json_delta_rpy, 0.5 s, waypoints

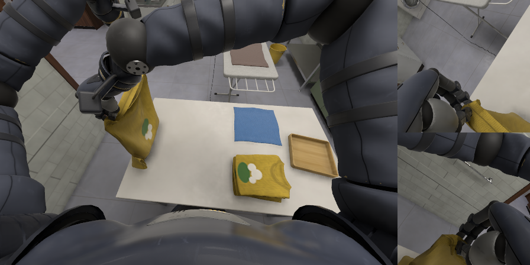R 346 237 356, 2 17 -98, 18 97 17, 0, tips 17 44 122, 21 59 126, 4 57 125, -13 52 122, -28 54 110. L 590 212 367, -11 19 -98, -89 41 18, 0, tips 17 -46 121, 23 -58 126, 4 -55 124, -13 -52 122, -28 -54 110. Base. Head 0 57. Camera 121 0 632, 54 0 -84, 0 -100 0

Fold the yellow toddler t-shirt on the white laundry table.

{"right": {"position": {"x": 7.1, "y": -51.4, "z": -43.4}, "rotation": {"roll": -0.7, "pitch": 0.0, "yaw": 0.0}, "thumb": {"thumb_x": 1.3, "thumb_y": 20.4, "thumb_z": -10.0}, "index": {"index_x": -1.1, "index_y": -17.6, "index_z": -7.2}, "middle": {"middle_x": 0.2, "middle_y": -7.7, "middle_z": -3.3}, "ring": {"ring_x": 0.0, "ring_y": 0.6, "ring_z": -0.1}, "little": {"little_x": 0.1, "little_y": 0.0, "little_z": 0.0}}, "left": {"position": {"x": 7.7, "y": -53.3, "z": -44.4}, "rotation": {"roll": -0.8, "pitch": -0.4, "yaw": -0.5}, "thumb": {"thumb_x": 1.8, "thumb_y": -18.0, "thumb_z": -9.1}, "index": {"index_x": -2.5, "index_y": 16.7, "index_z": -6.9}, "middle": {"middle_x": 0.5, "middle_y": 4.4, "middle_z": -1.9}, "ring": {"ring_x": 0.0, "ring_y": -0.7, "ring_z": -0.1}, "little": {"little_x": 0.1, "little_y": 0.0, "little_z": 0.0}}, "head": {"pan": -0.1, "tilt": 0.0}}
